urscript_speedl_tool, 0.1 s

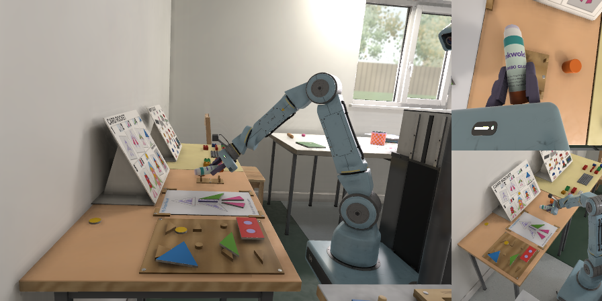R -40 286 1112, -76 64 -7, -36 -33 87, 28. Base. Camera 349, 1 19 98, 100 -6 0

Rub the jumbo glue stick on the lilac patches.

speedl(in_tool([-0.073, 0.092, 0.017, -0.09, 0.10, 1.24]), a=5)
rq_move(255)
set_base([0.000, 0.000, 0.00])
